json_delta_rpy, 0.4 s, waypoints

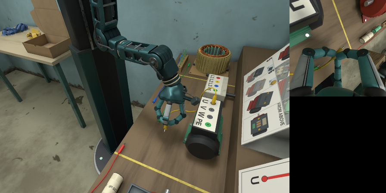R 369 -19 881, 20 -45 -87, -54 -79 28, 5, tips 0 -14 138, 3 2 132, -12 7 138. Base. Camera 627 -317 1355, -59 47 -65, 65 76 -5

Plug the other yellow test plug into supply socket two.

{"arm": {"position": {"x": 0.5, "y": -9.5, "z": -12.8}, "rotation": {"roll": -0.1, "pitch": -0.5, "yaw": -1.9}, "grip": 0.00, "thumb": {"thumb_x": 0.0, "thumb_y": 7.0, "thumb_z": -5.0}, "index": {"index_x": -0.1, "index_y": 0.0, "index_z": 1.0}, "middle": {"middle_x": 8.0, "middle_y": -5.0, "middle_z": -6.0}}}
